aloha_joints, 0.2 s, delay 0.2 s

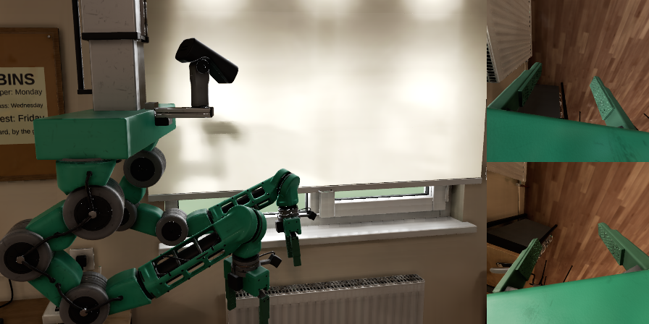R joints -14 -60 87 90 126 152 -89, 313 -121 974, 1 17 -99, 69 -72 -12, 104. L joints 4 -29 87 58 131 141 -50, 459 245 973, 11 -9 -99, 11 -99 10, 88. Torso joints 298. Base. Camera 330 -1191 1534, -2 99 -17, 100 2 -1
[0.070, -0.513, 1.510, 1.021, 2.290, 2.459, -0.868, 0.85, -0.236, -1.041, 1.519, 1.571, 2.207, 2.654, -1.552, 1.00, 0.298, 0.000, 0.000, 0.000]

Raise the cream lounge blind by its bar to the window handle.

[0.071, -0.517, 1.509, 1.027, 2.294, 2.457, -0.866, 0.85, -0.238, -1.044, 1.521, 1.570, 2.204, 2.655, -1.553, 1.00, 0.298, 0.010, 0.008, -0.080]
